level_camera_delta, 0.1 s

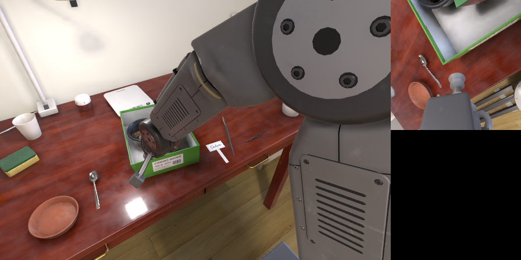R -126 450 418, -34 84 43, 93 36 4, 40. Base. Camera 582, 1 65 76, 100 -1 0

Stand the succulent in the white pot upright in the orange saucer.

R546502521508513511500 B500500500
